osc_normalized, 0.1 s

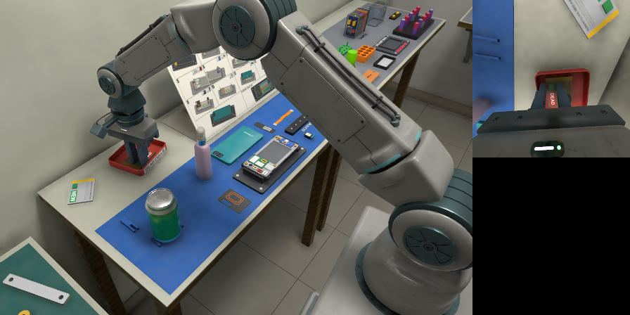R 682 5 758, -2 1 -100, 99 16 -1, 20. Base. Camera 120 431 1359, 41 -62 -67, -84 -55 0

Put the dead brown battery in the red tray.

[0.001, 0.006, 0.038, -0.002, 0.001, -0.029, 0.64, 0.000, 0.000, 0.000]
